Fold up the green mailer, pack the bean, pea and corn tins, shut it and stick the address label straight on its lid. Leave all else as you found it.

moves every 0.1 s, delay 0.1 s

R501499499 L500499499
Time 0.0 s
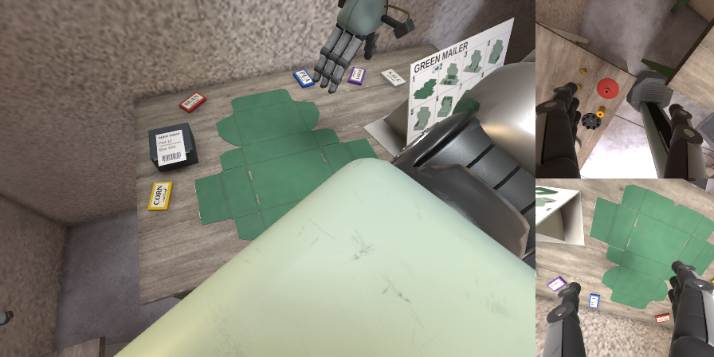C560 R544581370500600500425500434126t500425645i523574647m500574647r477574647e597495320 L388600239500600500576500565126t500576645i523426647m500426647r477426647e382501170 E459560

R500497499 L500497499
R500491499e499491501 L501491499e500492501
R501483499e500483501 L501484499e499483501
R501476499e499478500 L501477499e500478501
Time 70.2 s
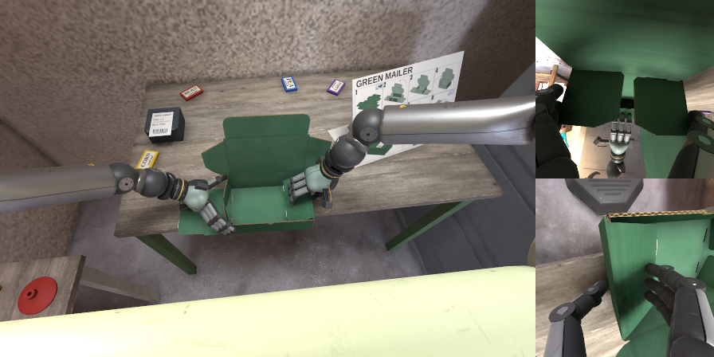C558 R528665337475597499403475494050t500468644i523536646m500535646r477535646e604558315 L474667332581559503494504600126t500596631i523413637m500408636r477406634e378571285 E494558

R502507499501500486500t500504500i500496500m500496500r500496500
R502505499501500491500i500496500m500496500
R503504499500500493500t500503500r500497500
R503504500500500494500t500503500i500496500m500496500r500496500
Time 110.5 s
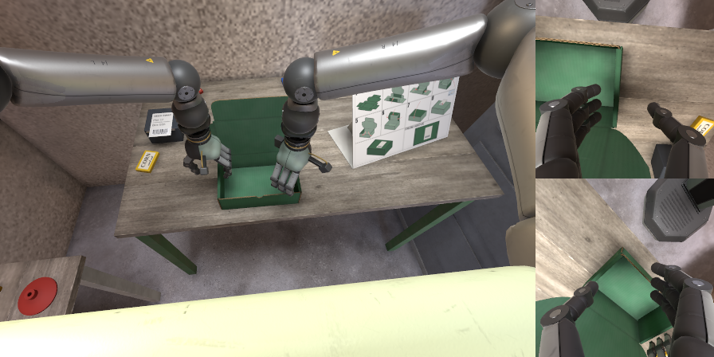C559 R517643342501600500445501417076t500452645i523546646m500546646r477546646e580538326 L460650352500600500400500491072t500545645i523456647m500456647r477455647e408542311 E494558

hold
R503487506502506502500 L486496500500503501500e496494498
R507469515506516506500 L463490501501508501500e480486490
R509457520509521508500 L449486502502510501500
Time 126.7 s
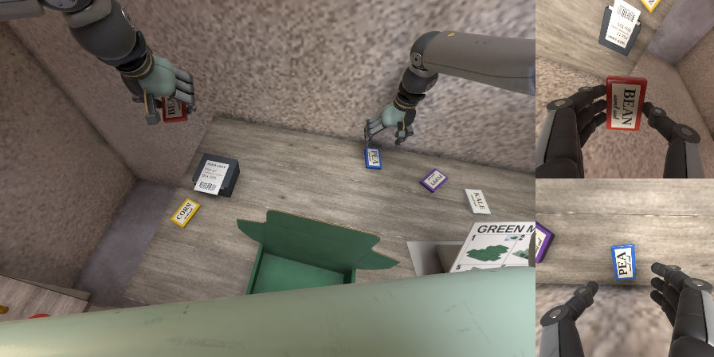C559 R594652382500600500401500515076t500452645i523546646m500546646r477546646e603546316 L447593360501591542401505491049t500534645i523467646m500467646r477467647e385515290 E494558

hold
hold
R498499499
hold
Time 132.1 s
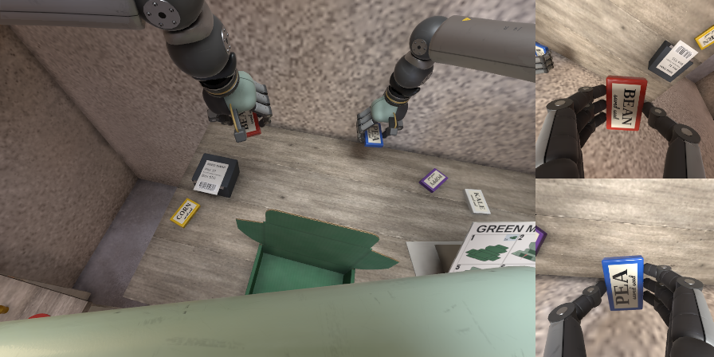C558 R577636378499599512400498507049t500466644i523533646m500533646r477533646e611538310 L488593348515591539403521489049t500534645i523467647m500467646r477467647e406513304 E494558

R456461490507496501500
R457462490507496502500 L498500499
R458462489508496502500e495484501
R457461489508496501500e492482503
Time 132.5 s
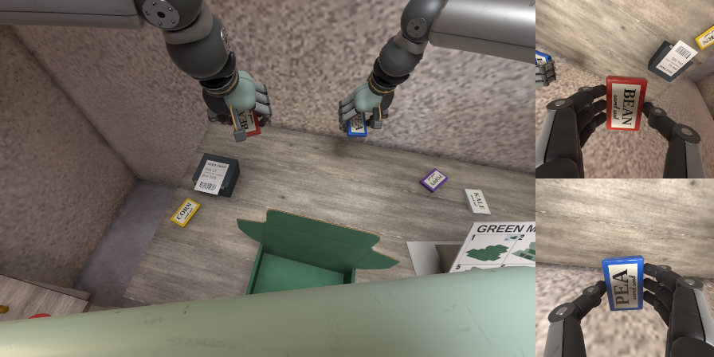C559 R558620374496597524400496500049t500466644i523533646m500533646r477533646e613531308 L488593348516591539403522489049t500534645i523467647m500467646r477467647e407513304 E494558

R457461489508496501500e488482505
R456462489508496501500e486482506
R457462489508496501500
R457461490508496501500e481477506
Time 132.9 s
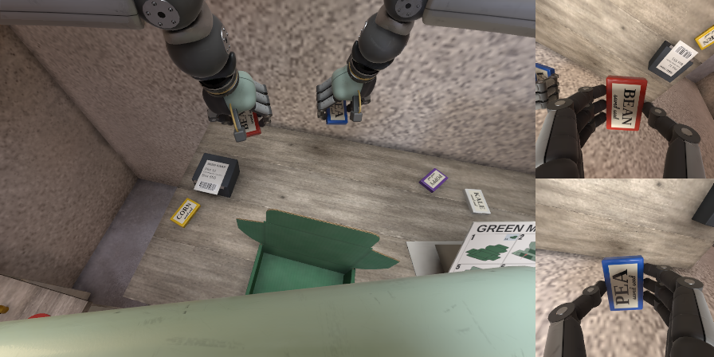C558 R542605371494594534400495494049t500466644i523533646m500533646r477533646e609525309 L488593348516591539403522489049t500534645i523467647m500467646r477467647e407513304 E494558

R460465490507496501500e478471504
R475478493e486480502
R492492496e495494501
R500499499
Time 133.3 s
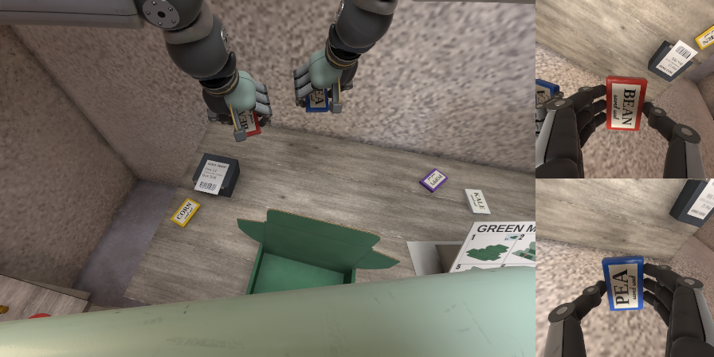C558 R529593368491591541401495490049t500466644i523533646m500533646r477533646e602515311 L489593348516591539403522489049t500534645i523467646m500467646r477467647e407513304 E494558

hold
hold
hold
L498499498
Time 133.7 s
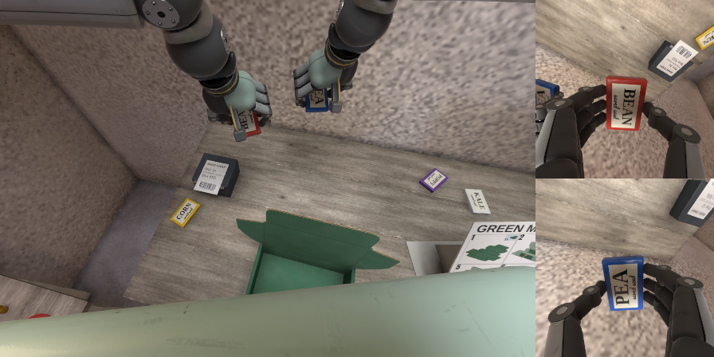C559 R529593368491591541401495490049t500466644i523533646m500533646r477533646e601515311 L488593348516591539403522489049t500534645i523467647m500467646r477467647e407513304 E494558

hold
hold
L499499499
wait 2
B497500498
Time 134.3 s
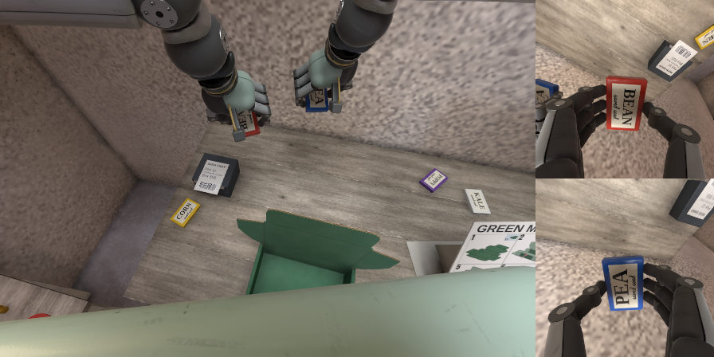C559 R529593368491591541401495490049t500466644i523533646m500533646r477533646e601515311 L488593348516591539403522489049t500534645i523467646m500467646r477467647e406513304 E494558

B490502491
B479505482
B467507473
B457509465
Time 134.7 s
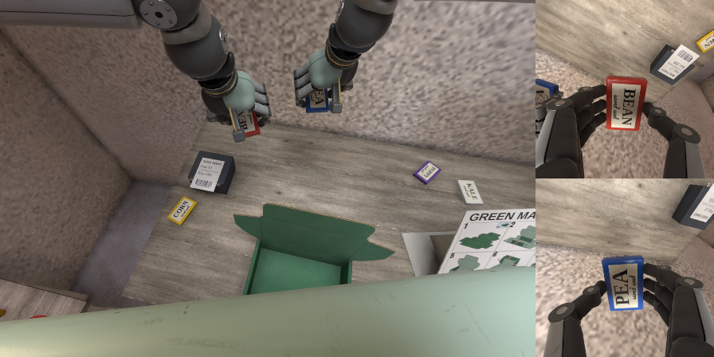C559 R529594366491591540401495490049t500466644i523533646m500533646r477533646e602514308 L488593347516591539403522489049t500534645i523467647m500467646r477467647e406513302 E494558

B448511457
R500497496501500501500 B443512452
B439514448
L499501500500499500500 B437515447
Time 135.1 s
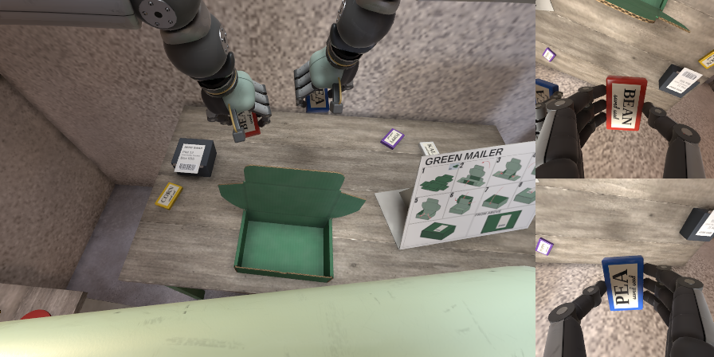C558 R529593367490591541401494490049t500466644i523533646m500533646r477533646e602515311 L488593348515591539403521489049t500534645i523467647m500467646r477467647e406513304 E494558

B437515447
B441514450
L498499500 B445513452
B452511458
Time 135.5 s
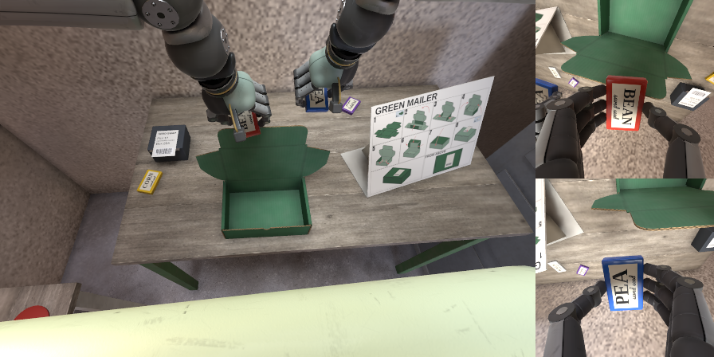C558 R529593368490590542401494490049t500466644i523533646m500533646r477533646e601515312 L488593349515591540403521488049t500534645i523467646m500467646r477467647e406513306 E494558

B458509464
B467506473
R499499500500500499500 B479504482
B490502491
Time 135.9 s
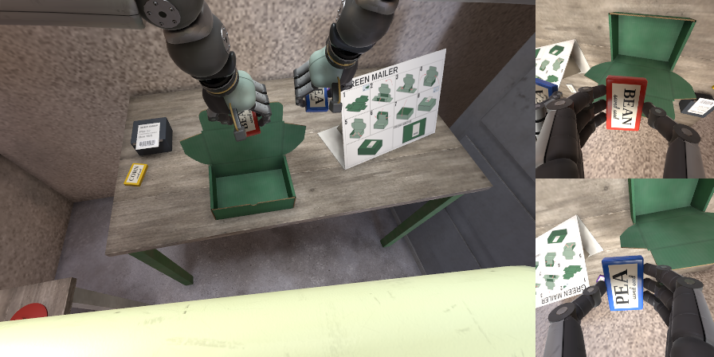C558 R529593369491590542401494490049t500466644i523533646m500533646r477533646e601515313 L488593349515591540403521488049t500534645i523467646m500467646r477467647e406513306 E494558

hold
hold
R499500499
hold
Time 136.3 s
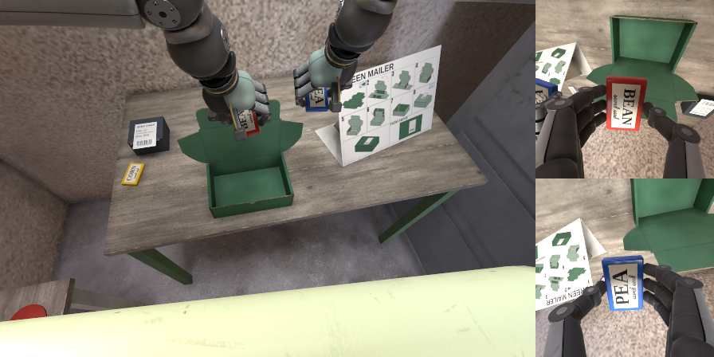C559 R529594368491591541401495490049t500466644i523533646m500533646r477533646e601515310 L488594348515591539403521488049t500534645i523467647m500467646r477467647e407513303 E494558

hold
R500497496
hold
hold
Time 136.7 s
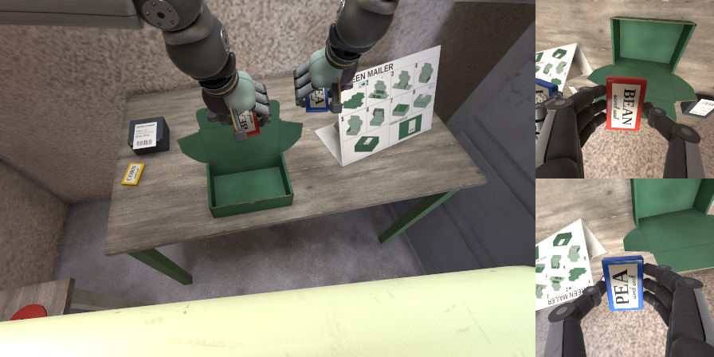C558 R529593368491591541401495490049t500466644i523533646m500533646r477533646e601515311 L488593348515591539403522488049t500534645i523467647m500467646r477467647e407513305 E494558

hold
L499526500494500502500
L498553500489500504500
L498564501487500505500e519532518
